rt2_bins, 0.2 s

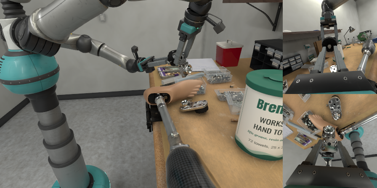R 406 -419 1122, 13 38 -91, -99 -4 -16, 54. L 407 -348 1100, 0 -96 28, -99 -5 -16, 26. Camera -141 -785 1311, 60 66 -46, 71 -70 -8

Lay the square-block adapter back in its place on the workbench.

0 125 122 121 117 129 130 116 128 149 122 128 128 128 172
